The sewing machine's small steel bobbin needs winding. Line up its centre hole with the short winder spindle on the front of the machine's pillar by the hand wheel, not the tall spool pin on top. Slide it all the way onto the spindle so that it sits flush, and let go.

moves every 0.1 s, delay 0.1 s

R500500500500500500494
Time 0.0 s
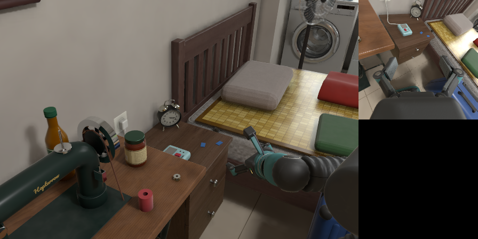C531 R549643434476546586584465542096e658633390

R497500500499499501500
R492501499499496502480
R483502498497493503500
R474504497495489505465
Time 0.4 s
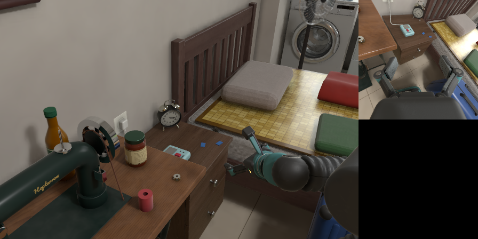C531 R545644434471547583582468547083e657633388

R467504496494486506500
R465505495493485506480
R464505495492485505500
R464505495492485504481
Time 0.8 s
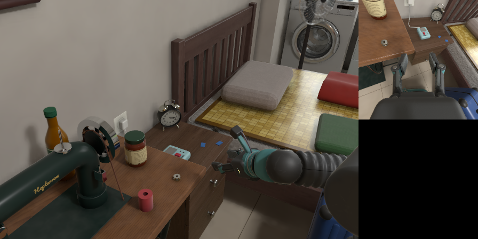C531 R531646432452552570573480565045e654631380

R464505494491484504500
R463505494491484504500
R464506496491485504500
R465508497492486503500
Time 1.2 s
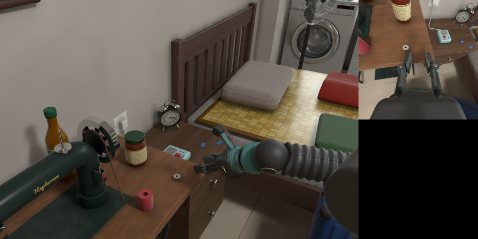C531 R516648430436557551558493581033e645627372

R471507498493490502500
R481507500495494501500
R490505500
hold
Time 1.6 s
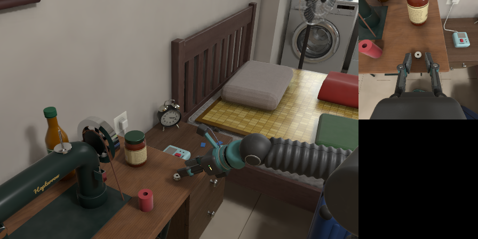C531 R507651430430559540550500587033e637623372

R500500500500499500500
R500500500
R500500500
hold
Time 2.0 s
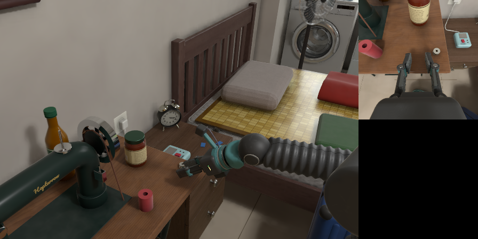C531 R507651430430559540549500587033e637623371

hold
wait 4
R501500505500502500500
R503500513500504500500
R507500525500507500500
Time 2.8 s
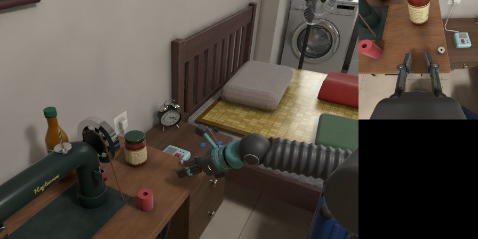C531 R507651431431559541551500586033e636623371

R509500534500510500500
R507503535500510501500
R504507531500508501500
R499512522501505500500
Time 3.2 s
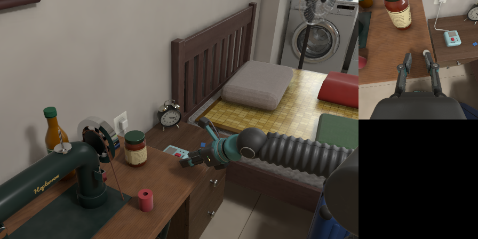C531 R510652444436559549561500579033e630621368

R493515513
R493513507
R495509504
R497506503
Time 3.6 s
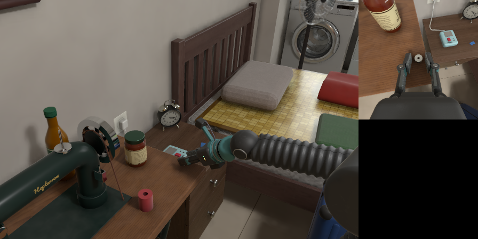C531 R508657450437559551563500578033e626620370

R497505502
R498503502
hold
hold
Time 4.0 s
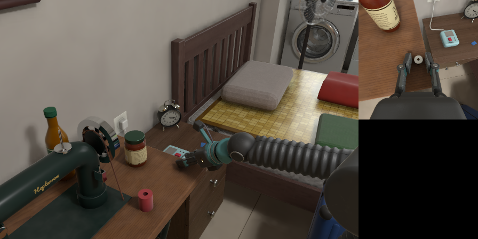C531 R507659451437559551563500577033e625620370

R500500500500500500467
hold
hold
hold
hold
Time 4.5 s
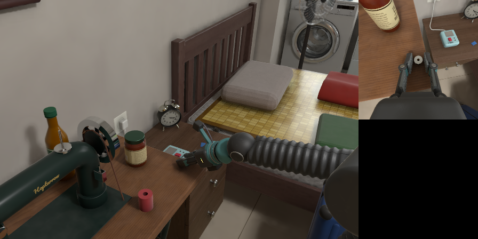C531 R507659451437559551563500577020e625620370

hold
hold
hold
R499495496
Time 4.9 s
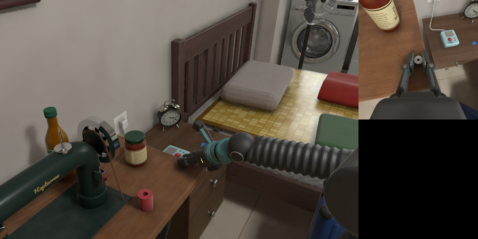C531 R507659451437559551563500578019e625620370

R496490492500499500500
R489484484499497500500
R483480476499495500500
R477476468500493500500
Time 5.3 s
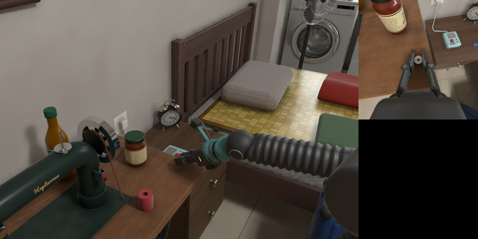C531 R503653444436559549560500580019e626620373

R473475463500492500500
R470475462500492500500
R470474462500492500500
R470475461499492500500
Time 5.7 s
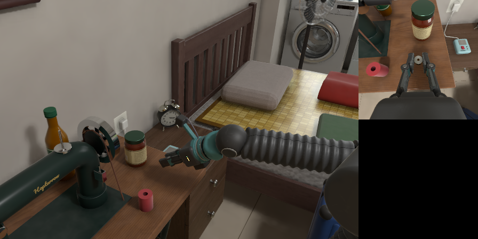C531 R490642429431559542551499586019e623618380

R471475461499492501500
R470475462500492501500
R470475462500492500500
R468475463500492500500
